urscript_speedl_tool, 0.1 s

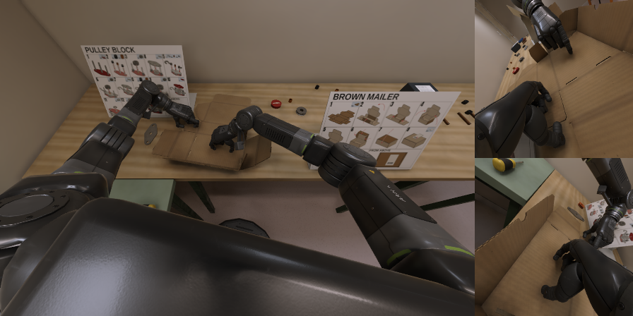R -66 579 384, -1 100 0, -99 -1 17, 39, tips 15 9 124, 15 83 125, 6 44 67, -9 40 60, -21 39 54. L -234 596 521, 12 99 -1, -99 12 10, 29, tips 16 -17 107, 16 -78 108, 6 -44 74, -10 -40 66, -22 -39 60. Base. Head 14 59. Camera 595, 0 86 51, 100 0 0

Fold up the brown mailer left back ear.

speedl(in_tool([0.000, 0.000, 0.000, 0.00, 0.00, 0.00]), a=5) # right
rq_move(158) # right
set_thumb([0.000, -0.016, 0.007]) # right
set_index([0.000, 0.013, -0.002]) # right
set_middle([0.000, 0.000, 0.010]) # right
set_ring([0.000, 0.000, 0.000]) # right
set_little([-0.004, 0.003, 0.018]) # right
speedl(in_tool([0.004, -0.032, 0.005, 0.00, 0.00, 0.00]), a=5) # left
rq_move(178) # left
set_thumb([0.000, 0.000, 0.000]) # left
set_index([0.000, 0.000, 0.000]) # left
set_middle([0.000, 0.000, 0.000]) # left
set_ring([0.000, 0.000, 0.000]) # left
set_little([0.000, 0.000, 0.000]) # left
set_base([0.000, 0.000, 0.00])
set_head([0.00, 0.00])
